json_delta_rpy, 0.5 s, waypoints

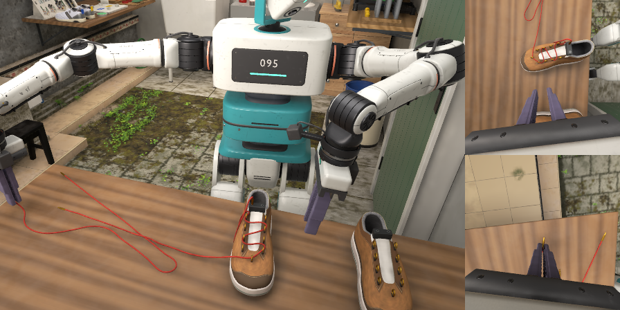R 436 -657 47, 0 0 -100, -91 41 0, 5. L 538 122 167, 0 -14 -99, -100 0 0, 24. Base. Camera 1118 31 695, -83 -11 -54, -14 99 1

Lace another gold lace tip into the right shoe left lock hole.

{"right": {"position": {"x": -11.6, "y": -11.8, "z": -33.6}, "rotation": {"roll": 0.2, "pitch": 0.0, "yaw": -2.6}, "grip": 0.16}, "left": {"position": {"x": 0.1, "y": 0.1, "z": -0.1}}, "base": {"forward": -0.1, "left": 0.0, "turn_left": 0.0}}
